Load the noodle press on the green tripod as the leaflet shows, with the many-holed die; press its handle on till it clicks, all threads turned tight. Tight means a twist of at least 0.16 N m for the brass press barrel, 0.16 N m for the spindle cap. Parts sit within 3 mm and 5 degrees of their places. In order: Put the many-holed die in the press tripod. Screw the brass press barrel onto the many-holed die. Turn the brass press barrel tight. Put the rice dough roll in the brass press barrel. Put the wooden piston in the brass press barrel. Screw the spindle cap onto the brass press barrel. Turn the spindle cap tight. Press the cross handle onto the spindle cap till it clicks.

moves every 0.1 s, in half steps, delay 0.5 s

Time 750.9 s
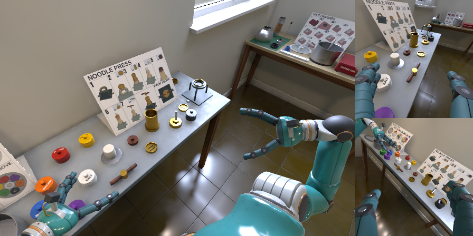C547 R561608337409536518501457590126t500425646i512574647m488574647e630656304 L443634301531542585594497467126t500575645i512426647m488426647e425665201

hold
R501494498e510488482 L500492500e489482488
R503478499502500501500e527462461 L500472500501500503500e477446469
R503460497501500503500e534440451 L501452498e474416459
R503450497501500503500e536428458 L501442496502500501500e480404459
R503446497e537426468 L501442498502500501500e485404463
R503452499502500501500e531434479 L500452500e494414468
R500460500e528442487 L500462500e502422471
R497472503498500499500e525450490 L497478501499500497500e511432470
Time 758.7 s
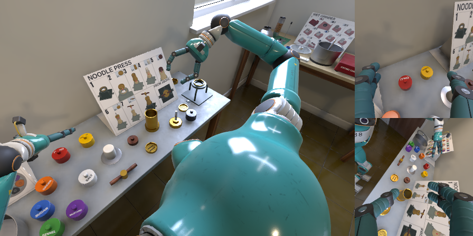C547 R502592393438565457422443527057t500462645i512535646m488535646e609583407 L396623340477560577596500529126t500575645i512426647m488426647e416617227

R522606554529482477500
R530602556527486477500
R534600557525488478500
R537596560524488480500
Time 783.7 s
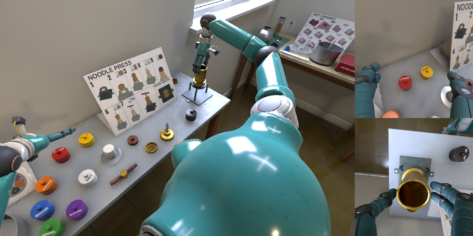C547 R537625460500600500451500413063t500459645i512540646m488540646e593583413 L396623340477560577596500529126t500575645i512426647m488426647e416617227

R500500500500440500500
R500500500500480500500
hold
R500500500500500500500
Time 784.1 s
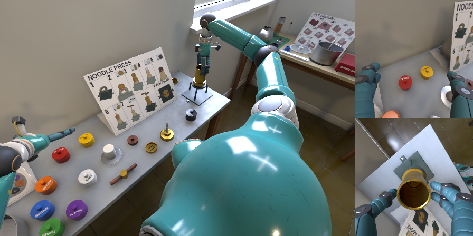C547 R537625460500600500531500405063t500459645i512540646m488540646e592583413 L396623340477560577596500529126t500575645i512426647m488426647e417617227

Rt500505500i500495500m500495500
R502500501500502500500t500503500i500498500m500498500
R500500500500504500500t500507500i500495500m500495500
R500500500500506500500t500503500
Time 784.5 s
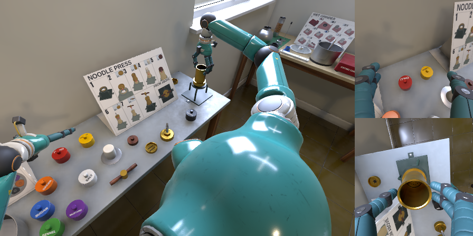C547 R537625460500600500563500423063t500459645i512540646m488540646e593583413 L396623340477560577596500529126t500575645i512426647m488426647e417617227

R500500500500506500500t500505500i500495500m500495500
R500500500500506500500t500499500i500500501m500495500
R500500500500516500500t500502500i500498500m500498500
R500500500500556500500t500511498i500492499m500493499
R500500500502596501500t500520495i500485497m500487497e502496501
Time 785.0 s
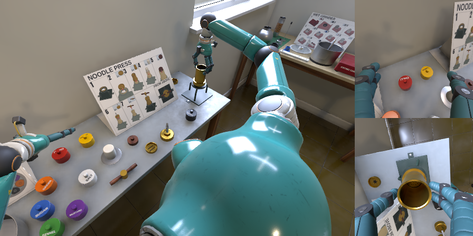C547 R537625460500600500562500422057t500463645i512537646m488537646e593583413 L396623340477560577596500529126t500575645i512426647m488426647e417617227

R500500500502614501500t500523493i500483496m500484496
R500500500501616502500t500522494
R500500500501618502500t500523494i500483497m500483497
R498500499502618501500
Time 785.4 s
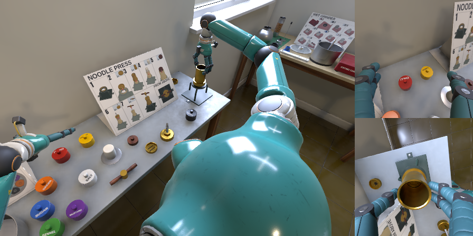C547 R537625460500600500556500417054t500464645i512536647m488534647e593583413 L396623340477560577596500529126t500575645i512426647m488426647e417617227

R498500499502618501500e498496499
R498500499502616501500
R498500499502616501500
R498500499502616501500
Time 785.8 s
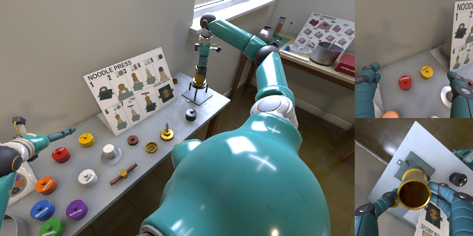C547 R537625460500600500482500402050t500466645i512534646m488533646e593583413 L396623340477560577596500529126t500575645i512426647m488426647e416618227

R498500499501618502500
R498500499501618502500
R496500499502616501500e500496500
R496500499502616501500
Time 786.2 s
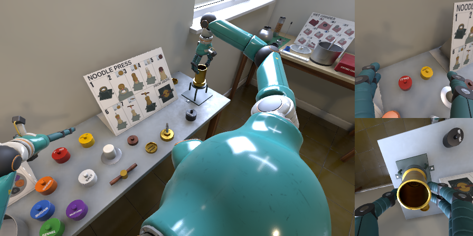C547 R537625460500600500413500451050t500466645i512533646m488532646e593583413 L396623340476560577596501529126t500575645i512426647m488426647e417617227

R496500501502616501500
R496500501501618502500
R496500501501618502500
R496500501501616502500e500496500
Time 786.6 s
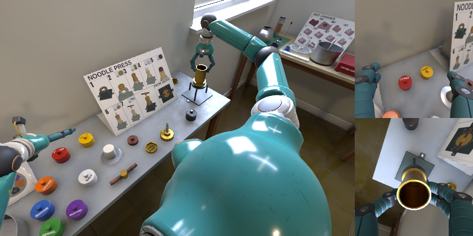C547 R537625460500600500407500536050t500466645i512533646m488532646e593584413 L396623340477560577596500529126t500575645i512426647m488426647e417617227

R496500501502616501500
R496500501502618501500
R498500501502618501500
R497500503502616501500
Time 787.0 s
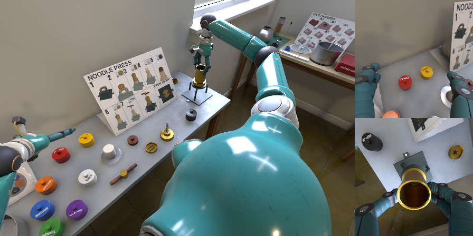C547 R537625460500600500468500595050t500465645i512533646m488532646e593584413 L396623340477560577596500529126t500575645i512426647m488426647e416617227

R497500503502616501500
R498500501504618501500e502496499
R499500502504618501500
R499500502502606501500
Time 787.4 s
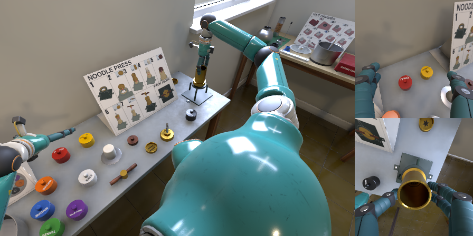C547 R537625459500600500552500585050t500466645i512533647m488533647e593583413 L396623340477560577596500529126t500575645i512426647m488426647e416617227

R499500502500564500500
R499500502500522500500
hold
hold
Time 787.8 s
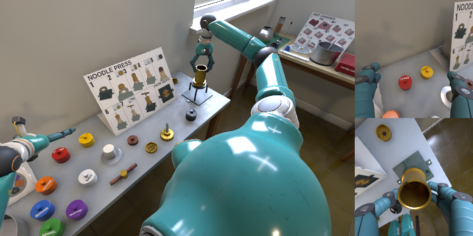C547 R537625459500600500599500515050t500466645i512534647m488533647e593584413 L396623340477560577596500529126t500575645i512426647m488426647e417617227

R499500502500502500500t500516496i500487497m500488497
R499500502500504500500t500505499i500496499m500496499
R499500502500504500500t500499500i500501500m500501500
R500500500500498500500t500498500i500502500m500502500
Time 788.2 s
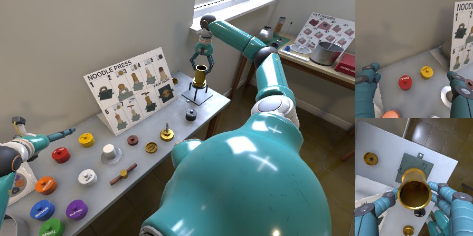C547 R537625460500600500594500465050t500466645i512534647m488533647e593584413 L396623340477560577596500529126t500575645i512426647m488426647e417617227

R500500500500462500500t500496500i500503500m500503500
R500500500501424498500t500496500i500504500m500504500
R500500500501404498500t500495500m500504500
R500500500498400499500t500497500i500502500
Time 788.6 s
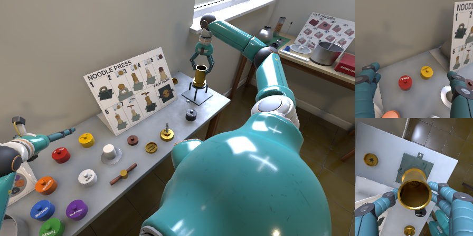C547 R537625460500600500593500464052t500466645i512535647m488534647e593584413 L396623340477560577596500529126t500575645i512426647m488426647e417617227

R502500501498400499500
R500500500498400499500e502492499
R500500500498400499500
R500500500500400500500
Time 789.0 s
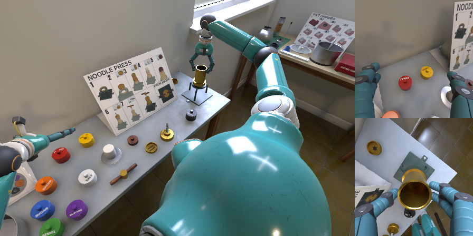C547 R537625460500600501600500500059t500462645i512538647m488538647e593584413 L396623340477560577596500529126t500575645i512426647m488426647e417617227

R500500500500400500500
R500500500499408498500
R500500500499442498500
R500500500500478500500
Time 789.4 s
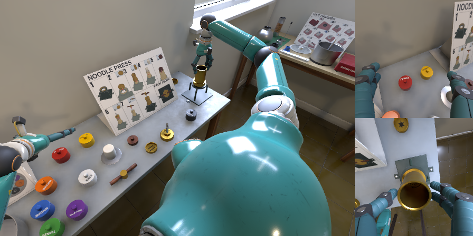C547 R537625460500600500573500568063t500460645i512539647m488540647e593584413 L396623340477560577596500529126t500575645i512426647m488426647e417617227

R500500500
hold
Rt500504500i500496500m500496500
R500500500500502500500t500505500i500495500m500490500
